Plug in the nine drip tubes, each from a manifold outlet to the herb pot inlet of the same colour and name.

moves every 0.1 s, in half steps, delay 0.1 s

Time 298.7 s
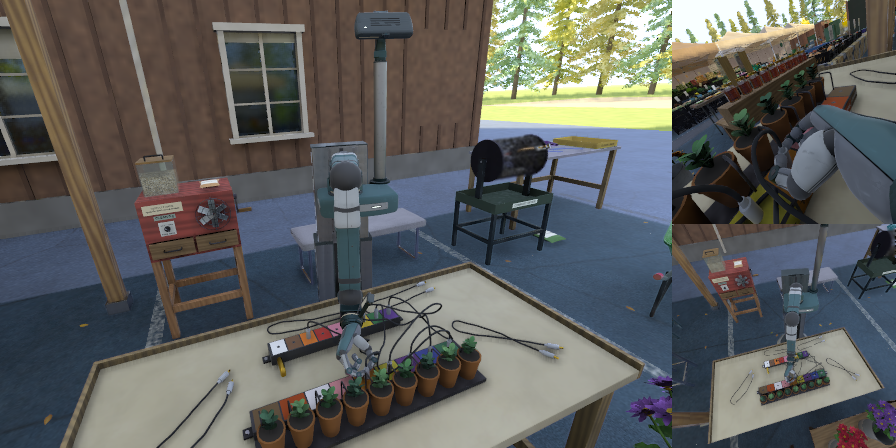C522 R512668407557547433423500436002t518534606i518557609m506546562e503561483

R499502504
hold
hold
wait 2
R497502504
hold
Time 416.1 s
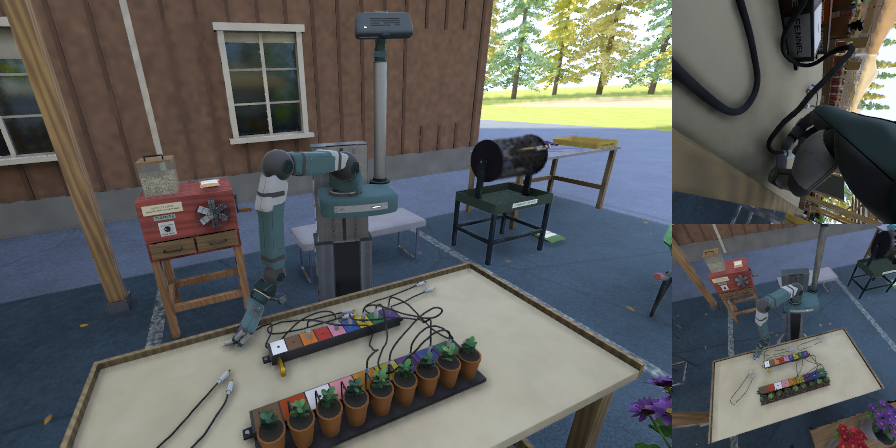C522 R411682460431572497509505401002t518534607i518559608m506543574e452553503

Rt500503500i500502500
Rt500503500
Rt500503500
Rt500503500
hold
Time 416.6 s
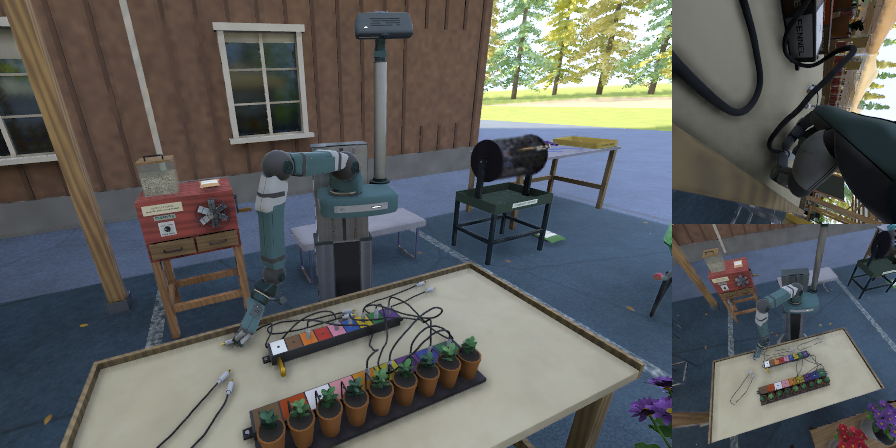C522 R411682460431572497509505401000t517537607i518560608m506543574e452553502

hold
R493502495498502498500
R486502489498504498500t501503500
R477500481497506495500
R470500474495506495500t500503500
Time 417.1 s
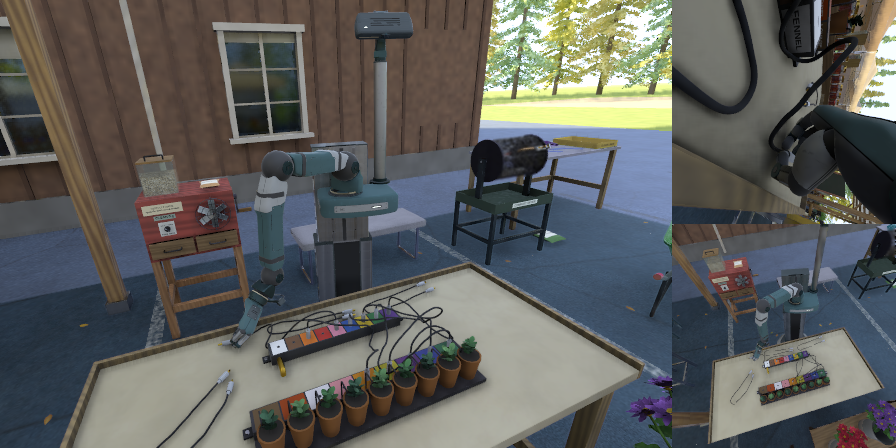C522 R409682458432573497508503400000t517540607i518560607m506543574e452554503

R463500468495506495500t500503500
R461500468496506497500t500503500
R461500470t501503500
R461500470500502500500t501503500
R459500468500502500500t500504500
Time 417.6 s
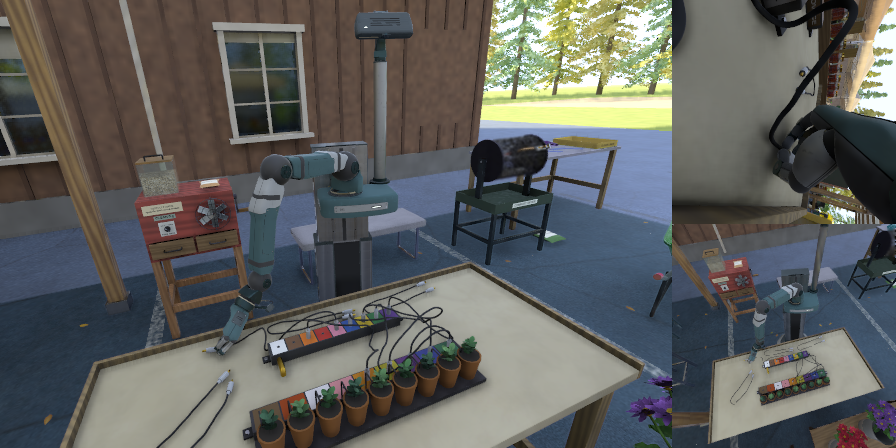C522 R400682451434575498503500400000t517543607i518561608m506543574e450557503

R459500468500502500500t500499500i500499500
R463500472500502500500t500502498i500496499m500500499
R466500475t501504496i501493497m500500497
R473500481t501503498i501496498
R482500486m500500497
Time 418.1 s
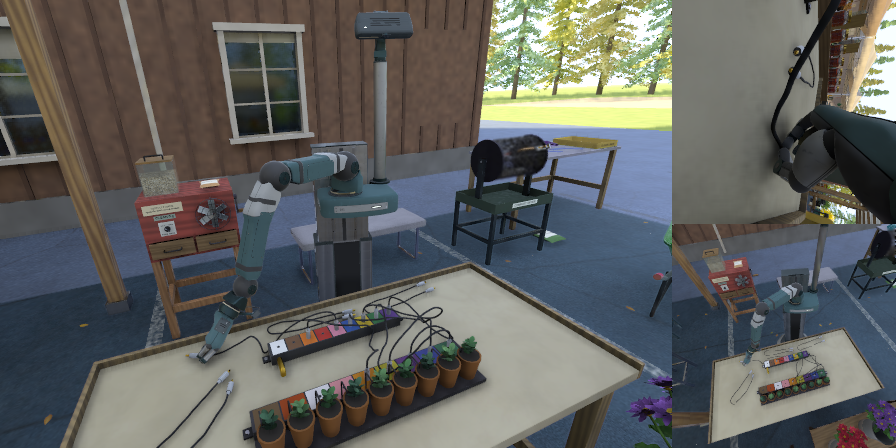C522 R390682443434575500501501400000t518544606i518559608m506543572e449562504

Rm500500497
Rm500500497
Rm500500497
Rm500500497
Rt500503498i500496498m500500497
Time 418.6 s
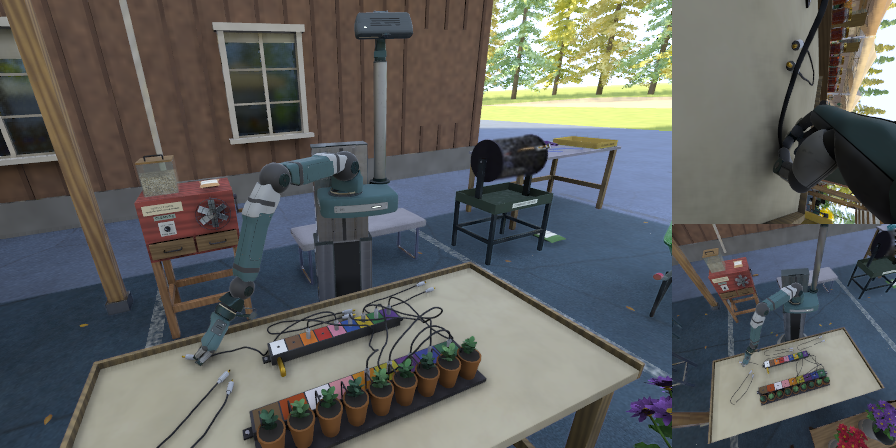C522 R388682442434575500501501400000t518544606i519559608m506543568e448563504

hold
Rt500499499i500499499m500500501
R498498500t500490502i500503500m500500505
Rt500486501i499506500m500499507
Rt500485501m500500505
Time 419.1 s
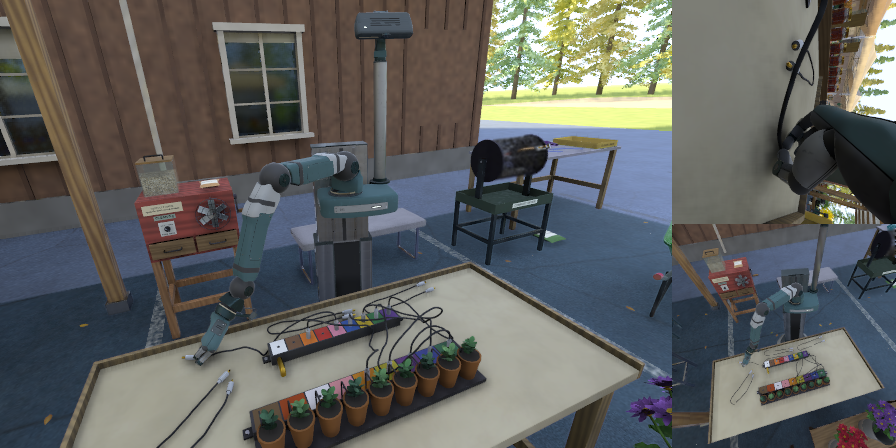C522 R388682442434575500501501400000t518540606i518560607m506543569e448563504

R500500500t500491500m500501504
Rt500496500m500500502
Rm500501502
Rm500500501
R500500498t500501500
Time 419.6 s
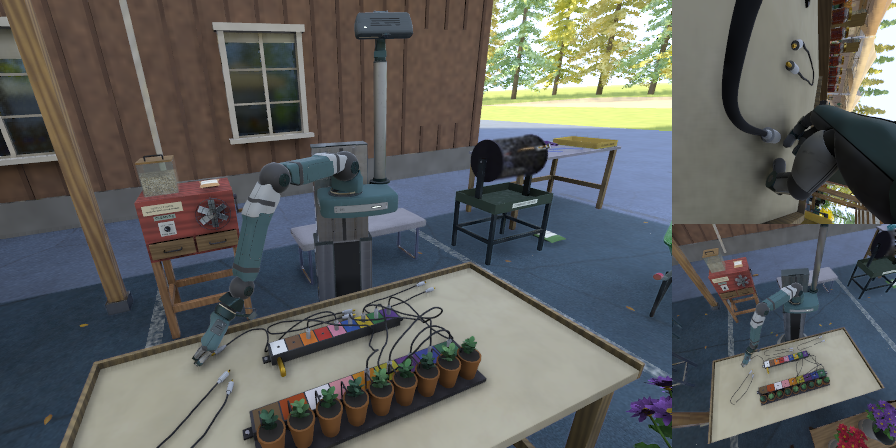C522 R388682442434575500501501400011t518528607i517565608m506543574e448563504

R501500494
hold
R498500498
R490500500500502500500
R482500500
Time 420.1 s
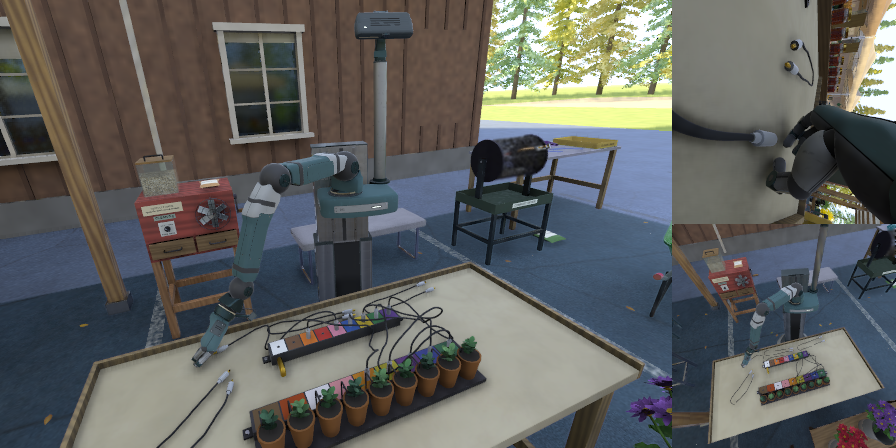C522 R388682441434575500501501400010t518529607i517565608m506543574e448563504

R478500500500502500500
R478498498500502500500
R486498499
hold
hold
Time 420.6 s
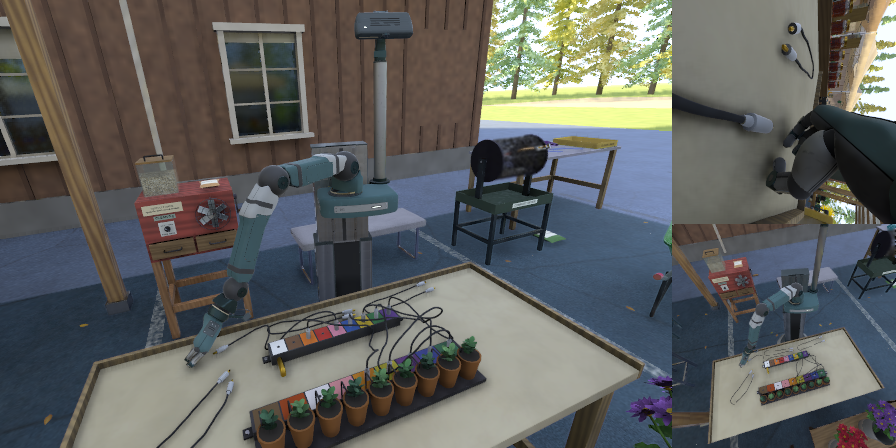C522 R383682441434575501499501400010t518529607i517565608m506543574e447565505

R500500500
R500498500
R504486501
R509474504500498500500
R532472512502494502500
R555480523505490505500
R572490530507486507500
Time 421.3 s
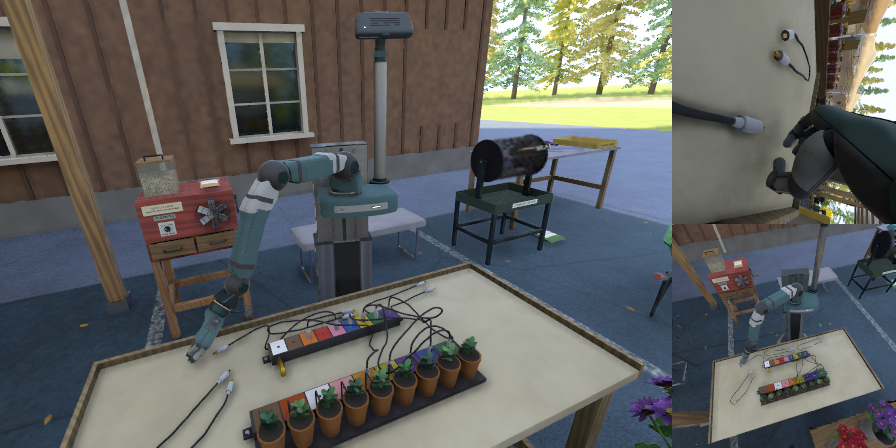C522 R386678442433574500501501400010t518529607i517565608m506543574e448560504

R573500533504486509500
R559514530503490507500
R539524520504494503500
R518526510
R505520505
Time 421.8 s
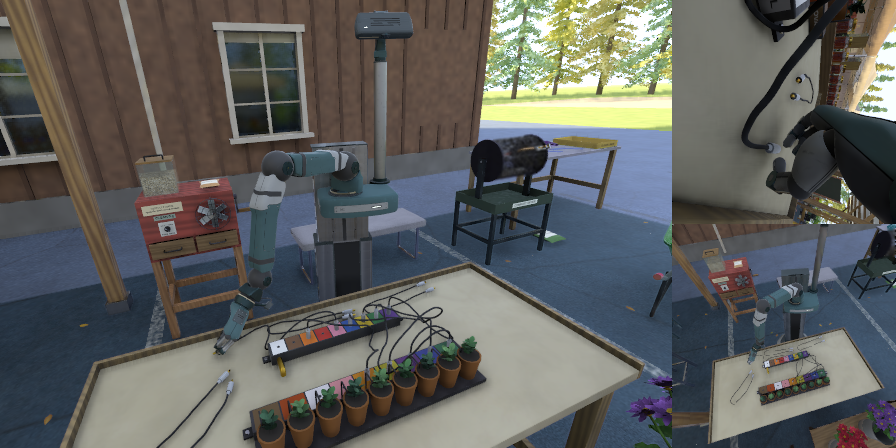C522 R402679449429570496511505401010t518529607i517565608m506543574e452554502

R499512506
R495506507
R490502510500502500500
R487500514500504500500
R489500516
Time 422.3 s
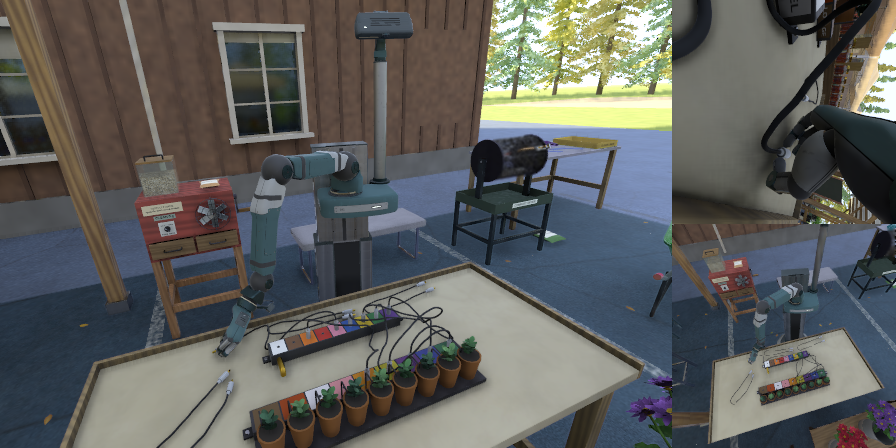C522 R402682451429570497510506401010t518529607i517565608m506543574e451557503

R489498514500504500500
R491500513
R492500511
hold
hold
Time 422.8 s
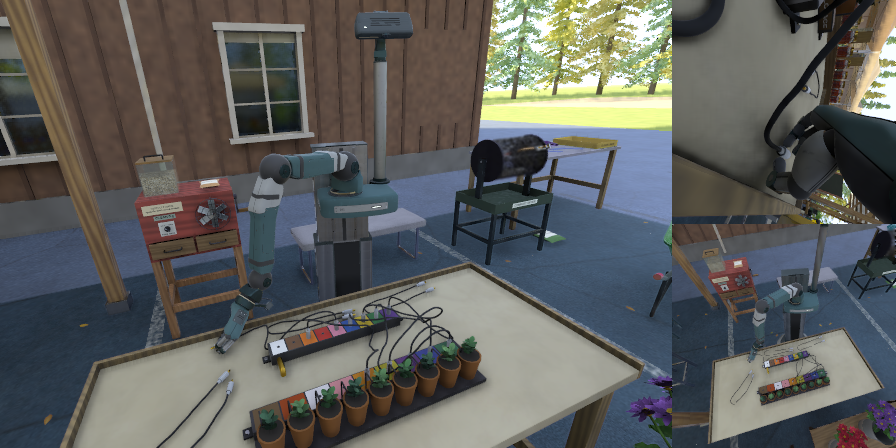C522 R399682454429570499508506400010t518529607i517565608m506543574e449556504

hold
R494500497499498504500
R491500494501496506500
R494500497501496506500
hold
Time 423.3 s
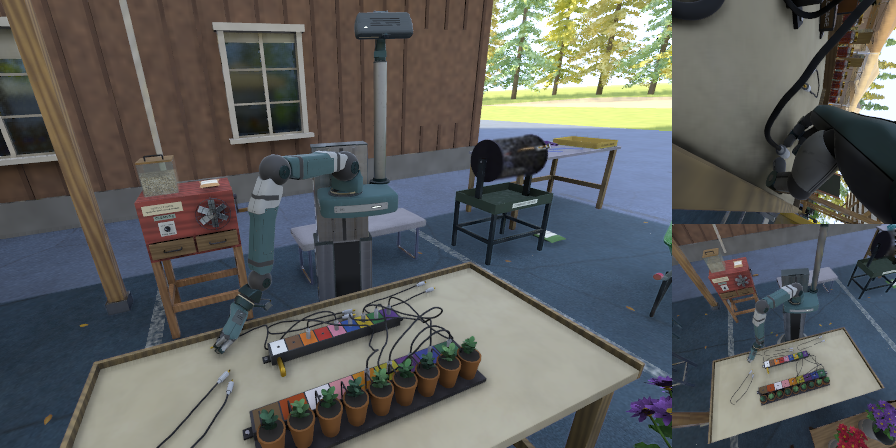C522 R398682454427569498509506401010t518529607i517565608m506543574e449557504

R500500500500500500500
hold
hold
Rt500504500i501495500
hold
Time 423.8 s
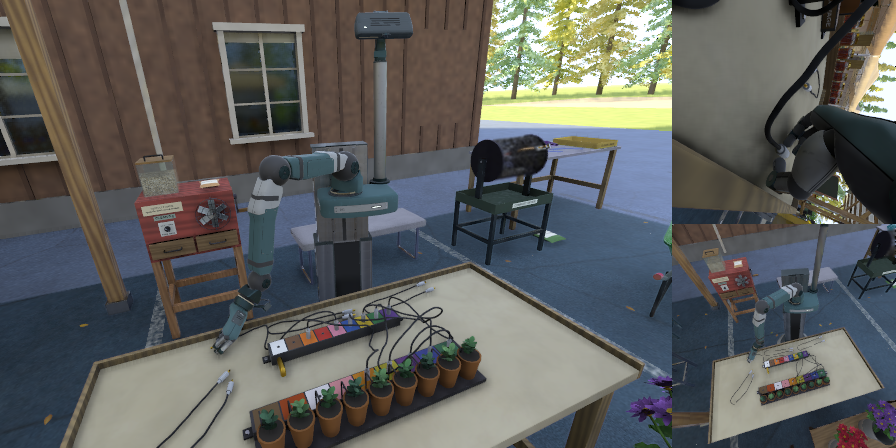C522 R398682454427568498509507401010t518529607i517565608m506543574e449557504

Rt500504500
Ri500495500
Rt500499499i500499499
Rt500501498i500497498m500500497
Rt501502498i501497498
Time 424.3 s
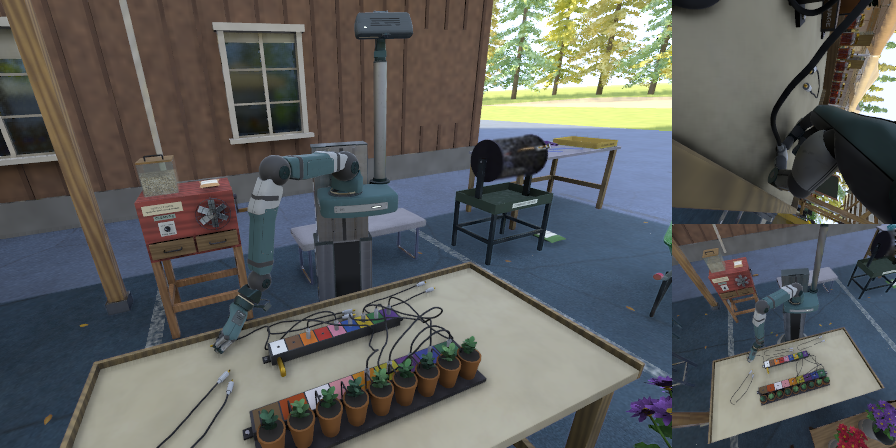C522 R398682454427568498509507401004t517532607i518560608m506543574e449557504

R500502500m500500497
Rt501505499i501496499m500500497
Rm500500497
Rt500505498i500495498m500500497
Rm500500497
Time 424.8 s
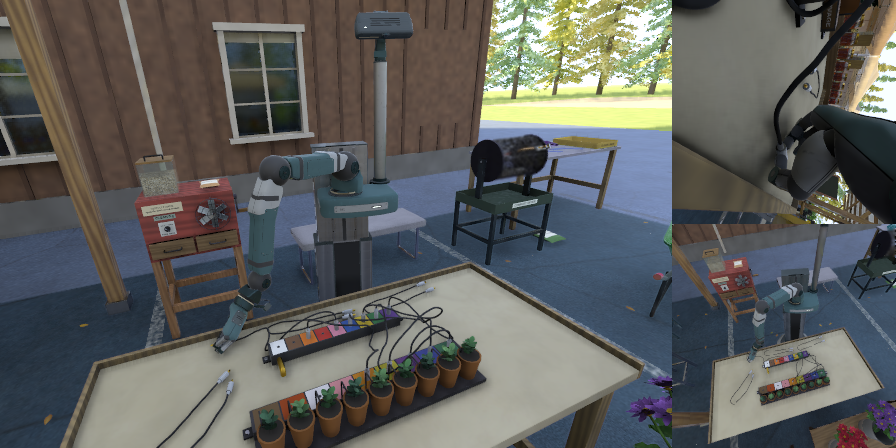C522 R398682454427568498509507401003t518534606i519559607m506543569e449557504

Rm500500497
Rm500500497
hold
Rt501507498i501492497m500501498
Rt502514494i503486493m500501499
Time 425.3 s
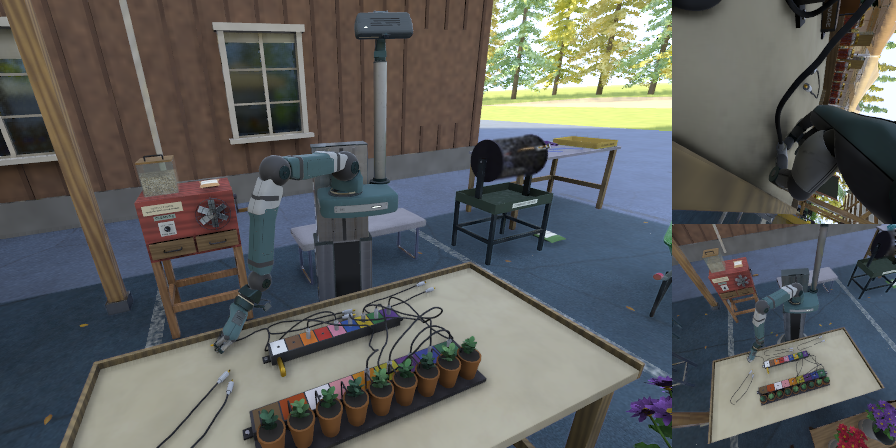C522 R398682454427568498509507401002t518534606i518559607m506543565e449558504

Rt503521488i505480487
Rm500501499
Rt503522486i505479485
hold
hold
R500494500
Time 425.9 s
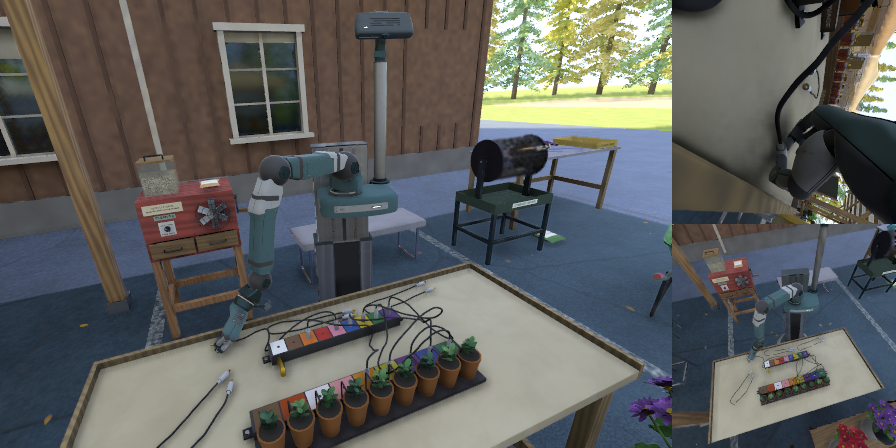C522 R398682454427568498509507401003t518534606i518558608m506545563e449557504

R500486500498502498500
R503470496493508493500
R507460493487512485500
R512448488480520478500
R517440487475526471500
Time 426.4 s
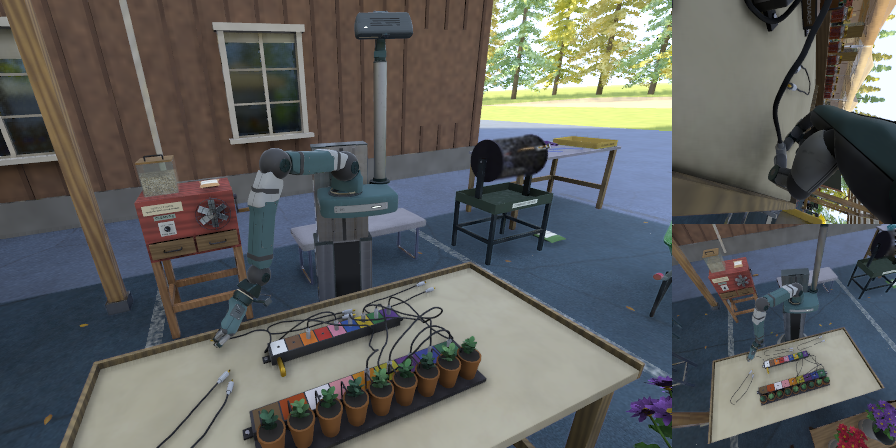C522 R399675453432573498503500400003t519534606i518558608m506545563e450552504

R520436483470530466500
R524436480465534461500
R527436477463536458500
R527436477464536456500
R527436477466536457500
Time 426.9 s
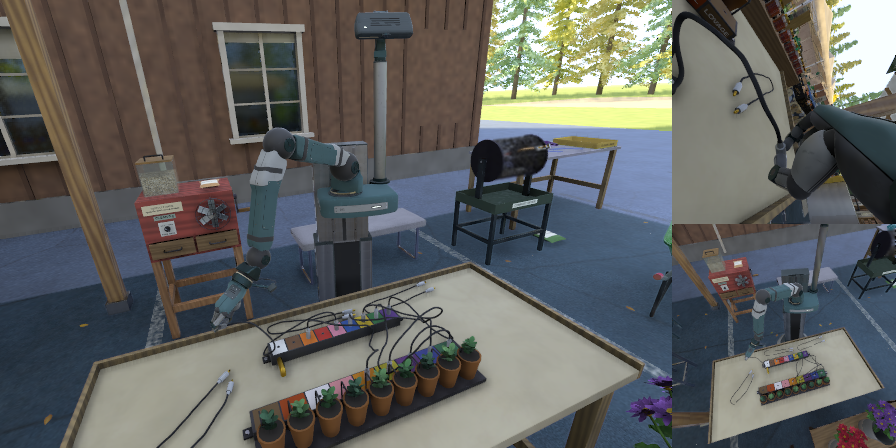C522 R406659447458590490470475408003t519534606i518558608m506545563e454537507

R527436479466536457500
R531434477466534457500
R535432478466534457500
R541428477466532457500
R547424479466532457500
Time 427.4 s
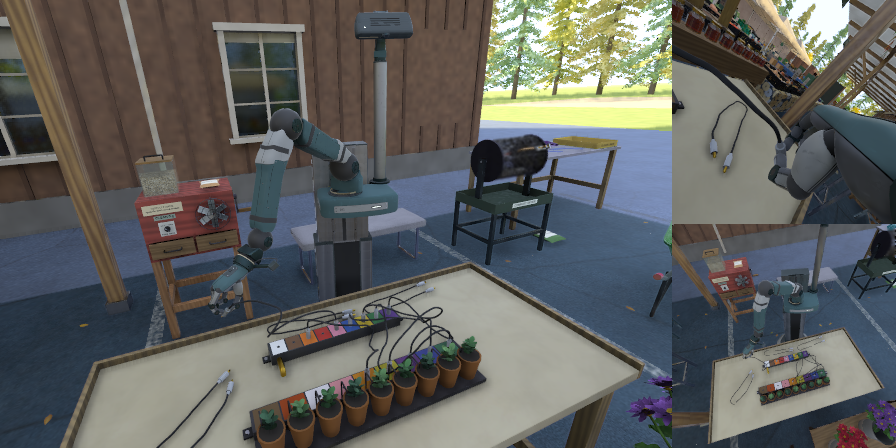C522 R415642441489594469433469432003t519534606i518558608m506545563e460524510

R553420478468530455500
R558418477468528455500
R559416477470526457500
R563418478473522458500
R566420476479516463500
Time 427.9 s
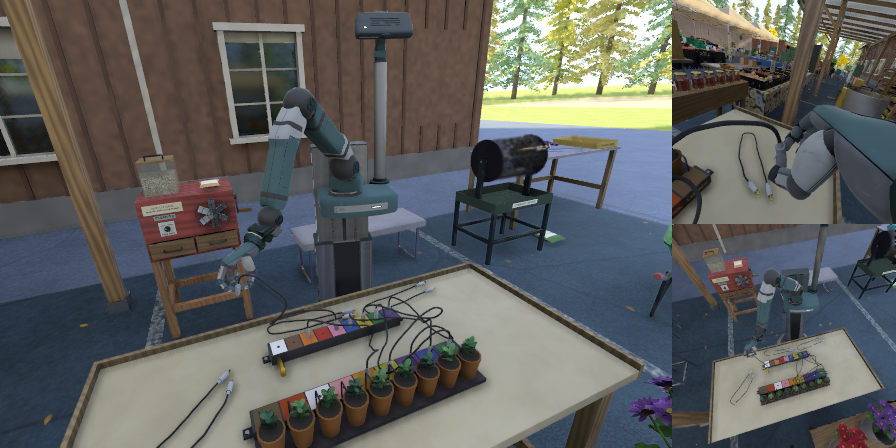C522 R430621435513581443410485459003t519534606i518558608m506545563e471510516

R570422477481510470500t501521487i505479484m500500499
R576426478488502479500
R580428479494494487500
R582428477497488493500t502517490i503486491
R584432478498484498500i503485491
